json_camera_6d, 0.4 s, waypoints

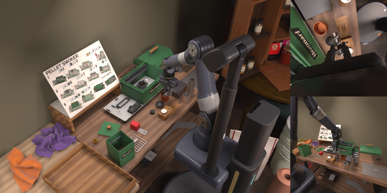R 143 -27 1743, 1 74 67, 77 42 -48, 25. Base. Camera 1278, -1 -75 -66
{"arm": {"position": [0.143, -0.027, 1.743], "rotation": [0.637, -0.522, 0.567, 0.771, 0.417, -0.482], "gripper": 0.025}, "base": [0.000, 0.000, 0.000]}

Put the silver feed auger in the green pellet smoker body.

{"arm": {"position": [0.066, -0.074, 1.703], "rotation": [0.630, -0.523, 0.574, 0.776, 0.414, -0.475], "gripper": 0.000}, "base": [0.000, 0.000, 0.000]}
